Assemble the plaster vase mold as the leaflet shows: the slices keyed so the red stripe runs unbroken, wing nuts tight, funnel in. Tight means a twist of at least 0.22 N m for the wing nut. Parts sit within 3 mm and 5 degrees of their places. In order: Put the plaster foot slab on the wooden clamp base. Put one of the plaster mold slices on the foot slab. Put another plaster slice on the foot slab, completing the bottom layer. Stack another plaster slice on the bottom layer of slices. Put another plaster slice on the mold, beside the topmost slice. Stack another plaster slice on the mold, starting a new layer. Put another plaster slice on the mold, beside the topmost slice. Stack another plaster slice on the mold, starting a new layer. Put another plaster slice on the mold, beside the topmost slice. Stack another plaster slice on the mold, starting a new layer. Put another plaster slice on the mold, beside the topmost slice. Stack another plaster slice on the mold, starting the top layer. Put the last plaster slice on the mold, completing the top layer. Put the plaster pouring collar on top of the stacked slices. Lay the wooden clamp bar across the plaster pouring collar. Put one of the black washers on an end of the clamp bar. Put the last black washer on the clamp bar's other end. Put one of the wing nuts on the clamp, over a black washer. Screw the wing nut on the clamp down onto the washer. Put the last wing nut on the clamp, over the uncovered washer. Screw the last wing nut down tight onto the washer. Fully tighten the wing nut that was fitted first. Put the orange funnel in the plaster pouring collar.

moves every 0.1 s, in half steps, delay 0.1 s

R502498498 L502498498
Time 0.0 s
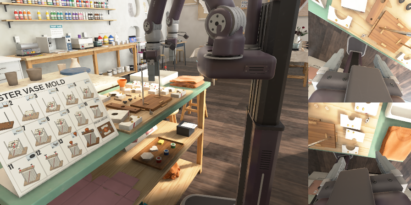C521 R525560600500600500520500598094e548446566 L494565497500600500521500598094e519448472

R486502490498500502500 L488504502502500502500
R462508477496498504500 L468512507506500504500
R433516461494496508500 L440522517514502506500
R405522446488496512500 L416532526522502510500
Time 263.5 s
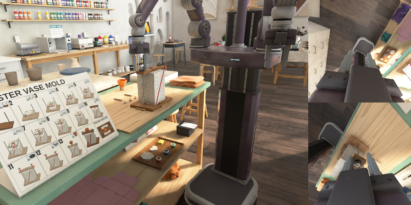C521 R476559517501600499403500476043e518456545 L605546441500600500407500536042e623442489

R472500498
R472500505
R476500516
R480498526
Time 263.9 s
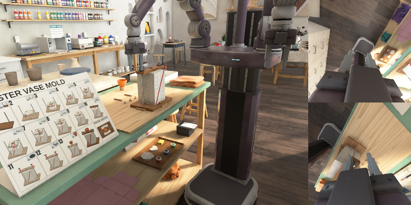C521 R470560517501600499403501476043e515458546 L605546441500600500407500536042e623442489

R485498536
R491500542
R497500544
R505498538
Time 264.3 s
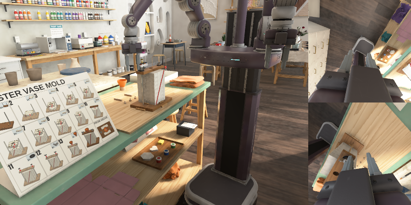C521 R467560524501600499403500476042e514457550 L605546441500600501407500536042e623442489

R515498528
R522498520
R528498512
R532498507
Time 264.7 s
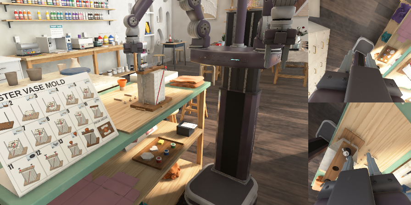C521 R470560529500600499403500476042e516455552 L605546441500600501407500536042e623442489

R532498499
R528498489
R522498476
R519498468
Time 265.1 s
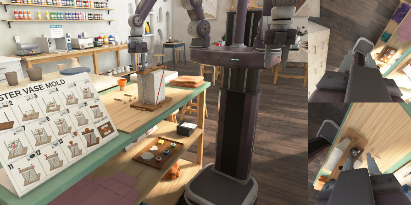C521 R475560528500600499403500476042e519453551 L605545441500600500407500536042e623442489

R510498478
R504498490
hold
R502498502
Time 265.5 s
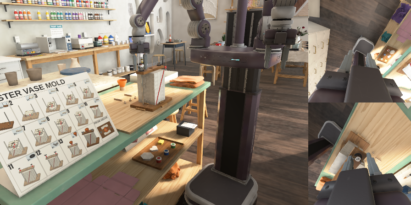C521 R477560524501600499403500476042e520454549 L605546441500600501407500536042e623442489

hold
R508500504
R512500504500500500496
R510498502
